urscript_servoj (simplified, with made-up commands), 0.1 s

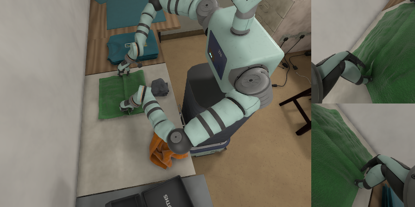R joints 75 64 -90 105 46 -54 97, 550 -220 850, 8 1 -100, 99 10 9, 17, tips 12 19 104, 13 61 105, 5 36 62. L joints 71 36 -77 96 52 -79 101, 549 38 851, 9 -1 -100, -99 14 -9, 17, tips 13 -19 105, 13 -60 106, 5 -37 62. Torso joints 248. Base. Camera 426 501 1648, -4 -51 -86, -98 17 -5
right: servoj([1.3021, 1.1231, -1.5744, 1.8369, 0.8113, -0.9501, 1.6846])
right: rq_move(200)
right: set_thumb([0.012, 0.019, 0.104])
right: set_index([0.013, 0.061, 0.105])
right: set_middle([0.005, 0.036, 0.062])
left: servoj([1.2422, 0.6300, -1.3364, 1.6724, 0.9001, -1.3795, 1.7689])
left: rq_move(200)
left: set_thumb([0.013, -0.019, 0.105])
left: set_index([0.013, -0.060, 0.106])
left: set_middle([0.005, -0.037, 0.062])
set_torso([0.248])
set_base([0.000, 0.000, 0.0000])

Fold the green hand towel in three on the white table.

right: servoj([1.3364, 1.1363, -1.5966, 1.8490, 0.8288, -0.9461, 1.6874])
right: rq_move(204)
right: set_thumb([0.011, 0.020, 0.104])
right: set_middle([0.005, 0.036, 0.063])
left: servoj([1.2528, 0.6369, -1.3287, 1.6847, 0.9176, -1.3936, 1.7688])
left: rq_move(203)
left: set_thumb([0.012, -0.019, 0.104])
